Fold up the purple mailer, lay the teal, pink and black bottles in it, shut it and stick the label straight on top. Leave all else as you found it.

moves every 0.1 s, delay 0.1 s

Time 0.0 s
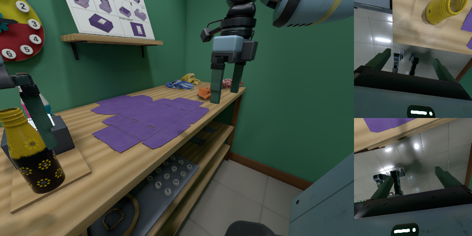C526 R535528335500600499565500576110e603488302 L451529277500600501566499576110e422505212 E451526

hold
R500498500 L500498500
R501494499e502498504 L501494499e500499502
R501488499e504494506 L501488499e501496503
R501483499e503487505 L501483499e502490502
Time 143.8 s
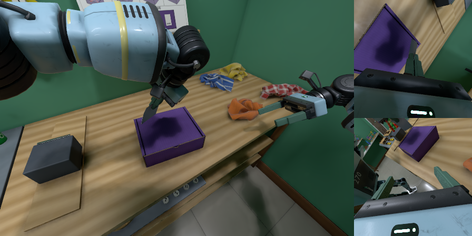C544 R578579334410543493512540591106e633564261 L488572340452582532443443560000e447512291 E500543

L533510507513531508500
L519506504508519504500
L506502501503507501500
hold
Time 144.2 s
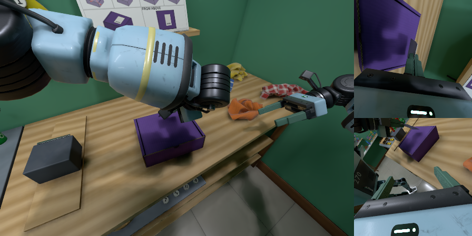C544 R578579334410543493512540591106e633564261 L500575342461570560474429566000e451511290 E500543

hold
L499506503
L500512505
L499514505
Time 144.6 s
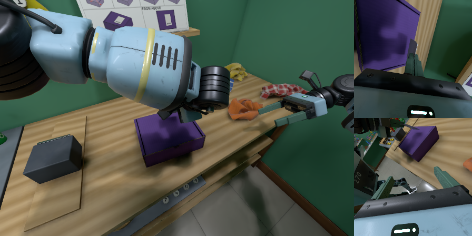C544 R578579334410543493512540591106e633564261 L500577343461570560474429566000e451513291 E500543

L499513503501500500500
L503516494504500501500
L507521484507500503500
L508523482508500504500e521508499
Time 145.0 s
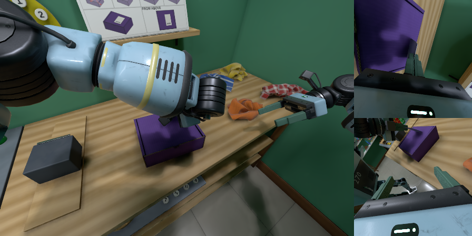C544 R578579334410543493512540591106e633564261 L501583342460567562474427563000e454516292 E500543

L505522486509500504500e520507498
L503518491509500503500e517509499
L502514494508500503500e511515502
L502508497505500502500
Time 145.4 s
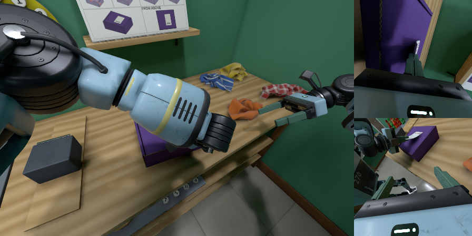C544 R578579334410543493512540591106e633564261 L503592336457557570478418553000e462521291 E500543

hold
hold
hold
L500500500500500500513
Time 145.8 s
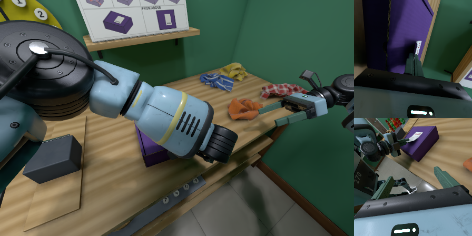C544 R578579334410543493512540591106e633564261 L503593336456554572479416550000e462522292 E500543

hold
hold
hold
L501500498
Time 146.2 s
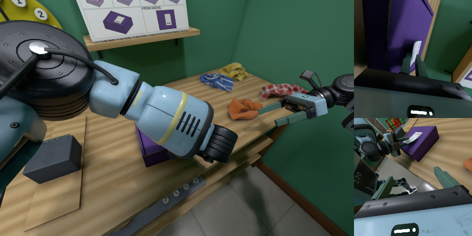C544 R578579334410543493512540591106e633564261 L503593336456554572479416550014e462522292 E500543

L505498486499501499500e499502501
L509495477496501496496e492506504
L504490490485504486500e460499508
L496486509474507475500
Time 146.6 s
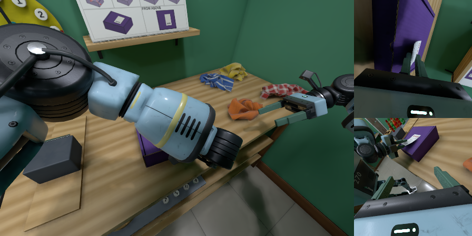C544 R578579334410543493512540591106e632564262 L505591330464564567474424559009e455523294 E500543

L492486521469509469500
L493492524467510467491
L494504526468510467500
L494516526472509470500
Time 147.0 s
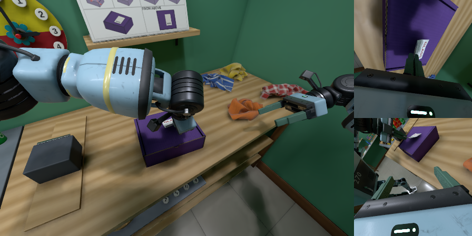C544 R578579334410543493512540591106e633564261 L503588340509595531460475588000e426529295 E500543

L495522519482506480500
L498522509492503491500
L501519501
L499522499
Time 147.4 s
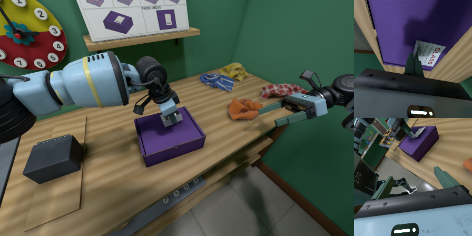C544 R578579334410543493512540591106e633564261 L502594345529595513463498593000e421540295 E500543

L498517500
L498516499
hold
hold
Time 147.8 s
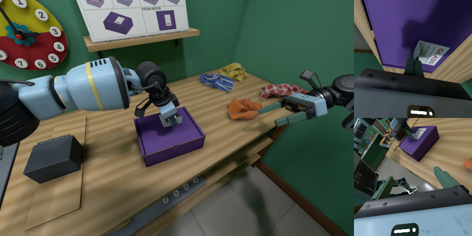C543 R578579334410543493512540591106e633564262 L502596345529595514463497593000e421541296 E500543

hold
hold
L498506500499500501500
L499499500500500500500
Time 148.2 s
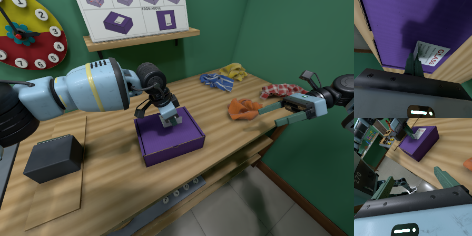C544 R578579334410543493512540591106e633564262 L502596345529595514463498593000e421541295 E500543

L500494500502500501500
L500490498505500502500
L502491495510500504500
L503496492513500505500
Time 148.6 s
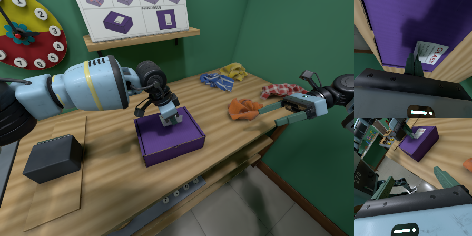C544 R578579334410543493512540591106e633564261 L502594344528594519463492593000e420539295 E500543

L503498494510500504500
hold
hold
hold
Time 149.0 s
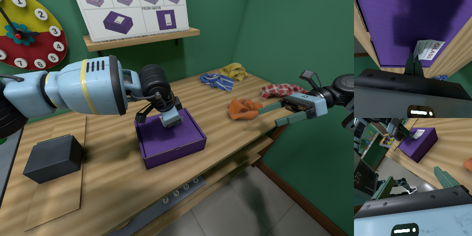C544 R578579334410543493512540591106e633564261 L503593343523593530464480591000e420536294 E500543

L500499500500500500540
L500499500500500500540
L500500500500500500540
L500501500500500500540
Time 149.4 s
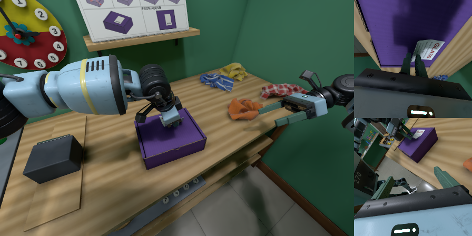C544 R578579334410543493512540591106e633564261 L503593343523592530464480591034e420536295 E500543

L500501500500500500540
L500500500500500500531
hold
hold
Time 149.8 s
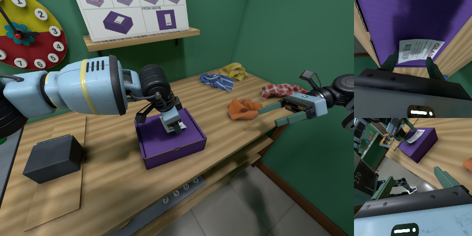C544 R578579334410543493512540591106e633564261 L503593343524592530464480591080e420536295 E500543

hold
hold
L498499504497500499478
L496498507493500498460
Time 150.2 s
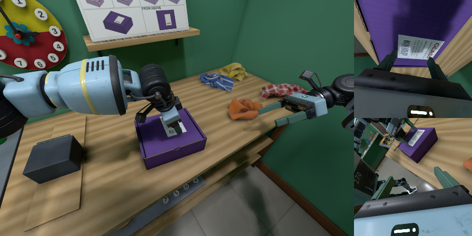C544 R578579334410543493512540591106e633564261 L503593343524593529464480591080e420537295 E500543

L495498508492500498461
L496498508492500498460e504501501
L496500508492500498468e505500501
L497501507493500498470e504504501
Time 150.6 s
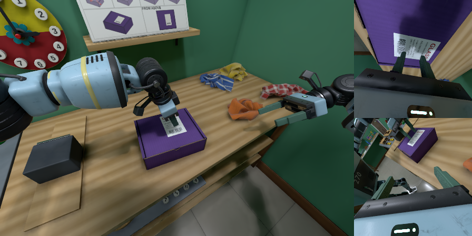C544 R578579334410543493512540591106e633564261 L501592346527595518463492593023e421538295 E500543

L498508504e502508501
L499514501498500499500e501508501
L500515500e501507501
L501514499
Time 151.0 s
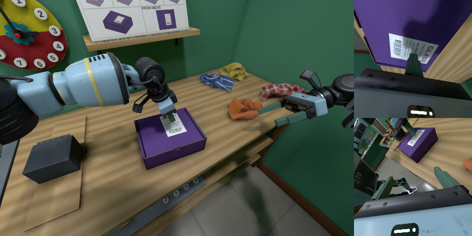C544 R578579334410543493512540591106e633564261 L500596348528595513463498593000e422541295 E500543

L500510499
hold
hold
L500500499
